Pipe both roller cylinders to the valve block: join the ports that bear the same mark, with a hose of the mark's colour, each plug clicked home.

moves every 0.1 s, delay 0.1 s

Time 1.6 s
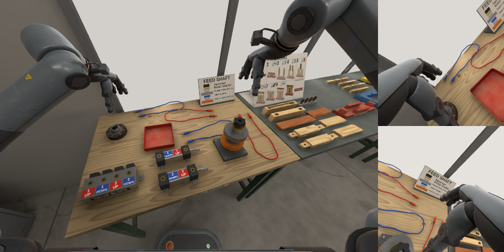C545 R555549354500600500500500600096t517487622i529606624m506607625r482607621e616542279 L433564353500600500500500400096t517513622i529394623m506393625r482393621e380559267

hold
R500498500 L500498500
R500494500e500494500 L500494500e500494500
R500488500e500487500 L500488500e500487499
R500482499e500482499 L500482499e500481499
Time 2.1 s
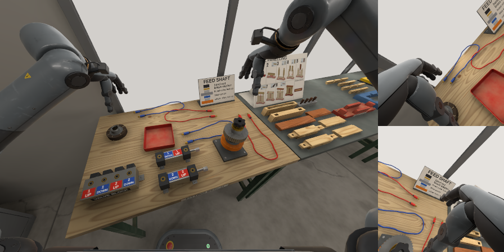C545 R555549354500600500500500600096t517487622i529606624m506607625r482607621e616543279 L433564353500600500500500400096t517513622i529394623m506393625r482393621e380559267

R500478499e500479500 L500478499e500479500
R500474499e499476501 L500473500e500477502
R500475500e499478501 L500475500e500478502
R500482500e499483501 L500483500e500483500
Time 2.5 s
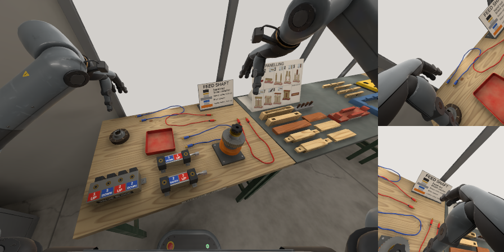C545 R555547354500600500500500600096t517487622i529606624m506607625r482607621e616542279 L433562353500600501500501400096t517513622i529394623m506393625r482393621e380559268

R500483500e500483500 L500483500e500483500
R500482500e500482500 L500482500e500483500
R500482500e500483500 L500482500e500483500
R500483500e500483500 L500482500e500483500
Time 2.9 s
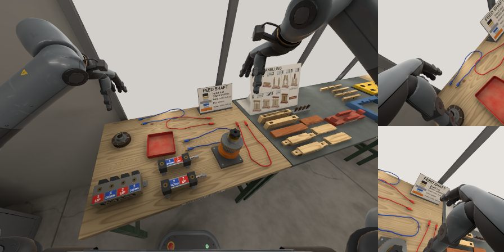C545 R555547354500600500500500600096t517487622i529606624m506607625r482607621e616542279 L433562353500600500500500400096t517513622i529394623m506393625r482393621e380559268

R500483500e500482500 L500482500e500482500
R500483500e500482500 L500483500e500482499
R500480500e500480500 L500480500e500480499
R500478500e500478500 L500478499e500478500
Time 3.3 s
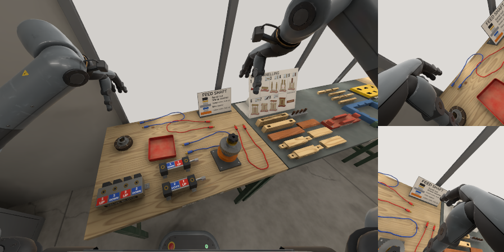C545 R555548354500600500500500600096t517487622i529606624m506607625r482607621e616543279 L433562353500600500500500400096t517513622i529394623m506393625r482393621e380559268

R500479500e500479500 L500479499e500480500
R500480499e500481500 L500481500e500481500
R500481500e500481500 L500481500e500481500
R500482500e500481500 L500482500e500481500
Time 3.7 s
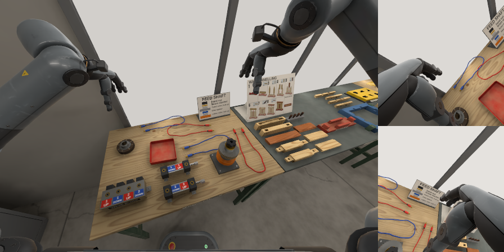C545 R555547354500600500500500600096t517487622i529606624m506607625r482607621e616542279 L433562353500600500500500400096t517513622i529394623m506393625r482393621e380559268

R500483500e501482499 L500483500e500482499
R500487500e502483498 L500487500e499483498
R500492500e501489498 L500492500e499489497
hold
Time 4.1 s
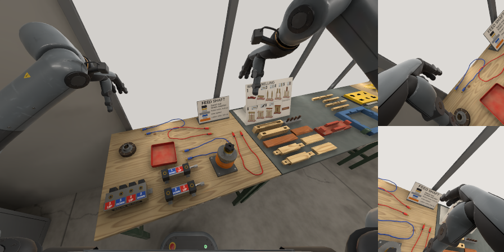C545 R555549354500600500500500600096t517487622i529606623m506607625r482607621e616542279 L433563353500600501500501400096t517513622i529394623m506393625r482393621e380559267

hold
hold
hold
hold
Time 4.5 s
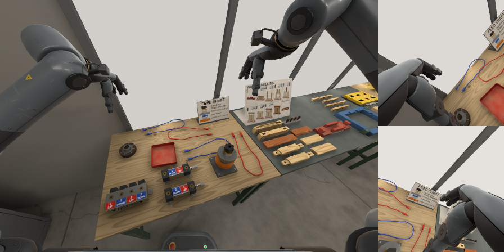C545 R555549354500600500500500600096t517487622i529606624m506607625r482607621e616542279 L432564353500600500500500400096t517513622i529394623m506393625r482393621e380559267

B501500496
B506500484
R500500500 B513500465
R502501502 L503501503 B520499448
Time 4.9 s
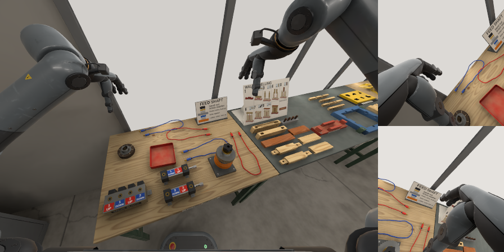C545 R555548354500600500500500600096t517487622i529606624m506607625r482607621e616542281 L433564353500600501500501400096t517513622i529394623m506393625r482393621e380559266

R505503504 B524499438
B524499437
B522499443
B517499455
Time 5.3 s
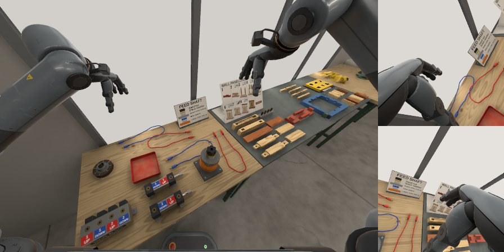C546 R555550354500600500500500600096t517487622i529606623m506607625r482607621e615542279 L433564353500600500500500400096t517513622i529394623m506393625r482393621e378559262

B511499473
R497498497 B504500491
R496498498 L496499497
hold
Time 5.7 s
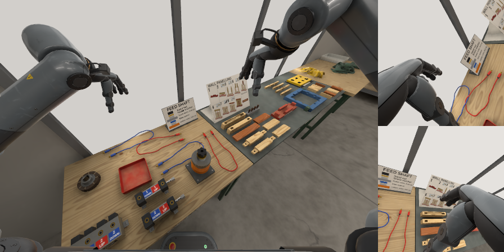C546 R555549354500600500500500600096t517487622i529606623m506607625r482607621e616542278 L433564353500600500500500400096t517513622i529394623m506393625r482393621e380559267

hold
hold
hold
hold
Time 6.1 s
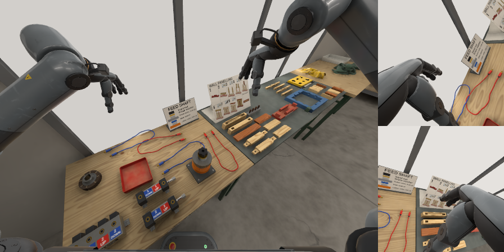C545 R555549354500600500500500600096t517487622i529606623m506607625r482607621e616542279 L432564353500600500500500400096t517513622i529394623m506393625r482393621e380559267

hold
hold
B500500498
B500500486
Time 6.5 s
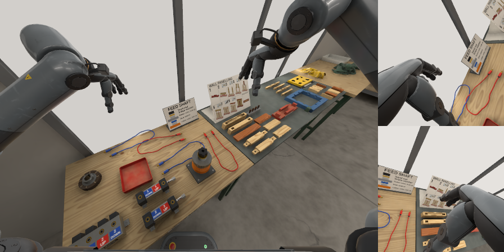C545 R555549354500600500500500600096t517487622i529606623m506607625r482607621e617542279 L432564353500600500500500400096t517513622i529394623m506393625r482393621e380559267

B500500470
R502500500 L502500500 B500500459
R504500499 L504499500 B500500465
R503500499 B500500482
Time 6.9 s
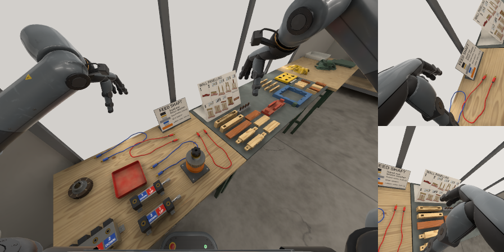C545 R555549354500600500500500600096t517487622i529606623m506607625r482607621e616542281 L433564353500600500500500400096t517513622i529394623m506393625r482393621e379559265

R498500500 L498500499
hold
R495499500
hold
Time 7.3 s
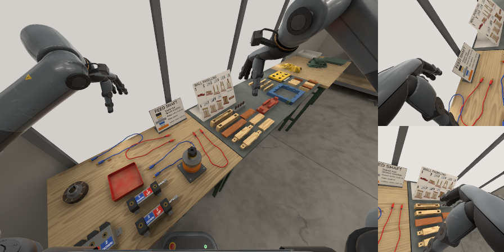C545 R555549354500600500500500600096t517487622i529606623m506607625r482607621e617542279 L432564353500600500500500400096t517513622i529394623m506393625r482393621e380559267

hold
hold
hold
hold
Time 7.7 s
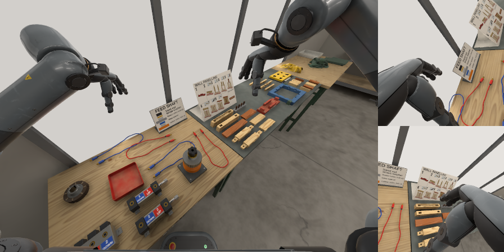C545 R555549354500600500500500600096t517487622i529606623m506607625r482607621e616542279 L432564353500600500500500400096t517513622i529394623m506393625r482393621e379559267

hold
hold
Lm500505500r500501500
Lm500529496r502518501
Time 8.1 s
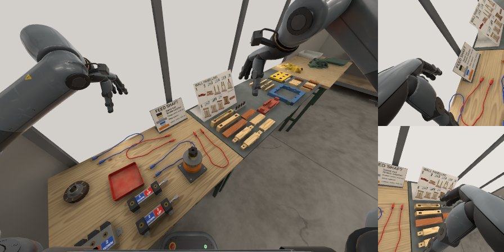C545 R555549354500600500500500600096t517487622i529606623m506607625r482607621e617542279 L432564353500600500500500400096t517513622i529394623m506393625r482393621e380559267

Lm500554478r504547491
Li500501500m500554461r505563462
Lm500534456r503547446
Lm500512470r501521456
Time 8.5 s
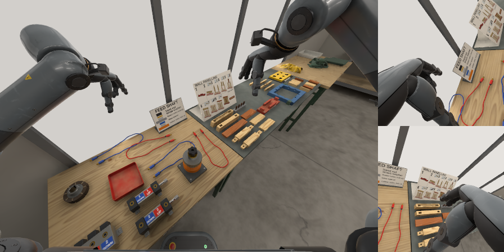C545 R555549354500600500500500600096t517487622i529606623m506607625r482607621e616542279 L432564353500600500500500400074t517513622i529395624m506450597r487451600e380559267

Lm500503486
Lr500500494
hold
L500500501
L502499503501500500500
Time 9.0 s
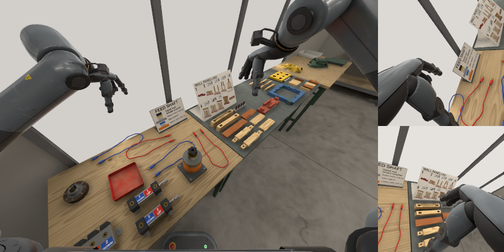C545 R555549354500600500500500600096t517487622i529606623m506607625r482607621e616542279 L432564353500600500500500400071t517513622i529395624m506456575r487460567e380559267

L505499507503499499500
L508499512505499499500
L512497517506499499500
L515496520507499499500e507500514
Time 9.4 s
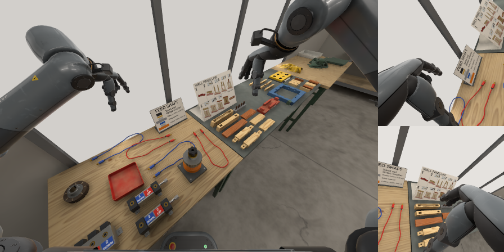C545 R555549354500600500500500600096t517487622i529606623m506607625r482607621e616542279 L434564356501600504501504400071t517513622i529395624m506456575r487460567e381559269

L520495523509499499500e508499516
L524495525511500499500e510500518
L527497528512500498500e511500518
L529503531512500495500e511499517
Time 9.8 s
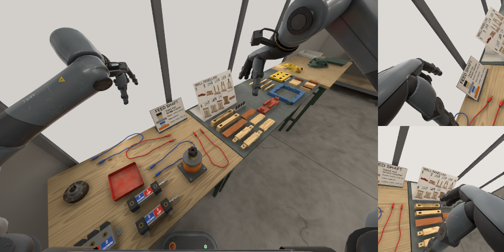C545 R555549354500600500500500600096t517487622i529606623m506607625r482607621e616542279 L443561367502599517502517401071t517513622i529395624m506456575r487460567e385559276

L529517535510499491500e510502514
L523537538506498487500e509508510
L514556537502497483500e506512504
L505570531499496480500e502514498
